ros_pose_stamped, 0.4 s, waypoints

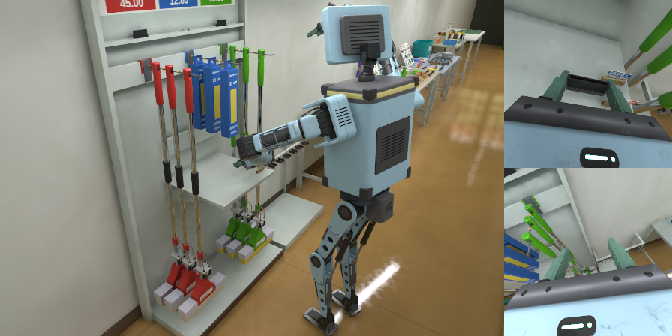R 465 -161 708, 86 8 -51, 9 -100 0, 70. L 551 261 70, 87 19 -46, 24 -97 4, 67. Base. Camera -864 1325 961, 69 -56 -46, -63 -78 0
right_pose: {position: {x: 0.4648, y: -0.1612, z: 0.7078}, orientation: {x: -0.867, y: -0.036, z: -0.497, w: 0.023}}
right_gripper: {position: 0.0702}
left_pose: {position: {x: 0.5513, y: 0.2608, z: 0.0703}, orientation: {x: -0.846, y: -0.113, z: -0.519, w: 0.046}}
left_gripper: {position: 0.0672}
base: {forward: 0.0000, left: 0.0000, turn_left: 0.000}

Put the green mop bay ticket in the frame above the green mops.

right_pose: {position: {x: 0.4540, y: -0.1296, z: 0.5633}, orientation: {x: -0.870, y: -0.058, z: -0.489, w: 0.037}}
left_pose: {position: {x: 0.5113, y: 0.1559, z: 0.1589}, orientation: {x: -0.851, y: -0.021, z: -0.523, w: -0.041}}
left_gripper: {position: 0.0577}
base: {forward: 0.0001, left: 0.0001, turn_left: 0.000}
